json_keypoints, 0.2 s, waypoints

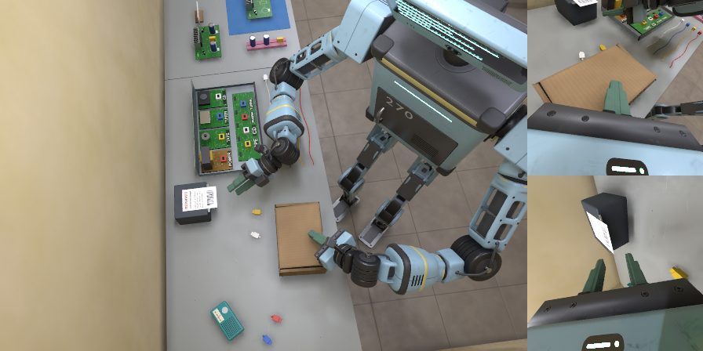R 556 -278 105, 85 -24 -46, -41 25 -88, 37. L 490 3 116, 0 -83 -56, -100 0 0, 0. Base. Camera 770 141 1222, -26 -32 -91, -72 69 -4
{"right": {"points": [453.5, -248.9, 160.1, 567.4, -285.2, 129.8, 544.4, -271.2, 79.7]}, "left": {"points": [489.6, 102.0, 183.5, 479.6, 2.9, 115.8, 499.6, 2.9, 115.9]}, "base": [0.0, 0.0, 0.000]}

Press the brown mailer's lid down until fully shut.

{"right": {"points": [462.0, -255.1, 163.7, 574.4, -294.5, 131.5, 552.2, -276.6, 82.3]}, "left": {"points": [485.9, 96.0, 181.2, 475.3, -2.6, 112.9, 495.3, -2.8, 113.0]}, "base": [-0.1, 0.4, -0.001]}
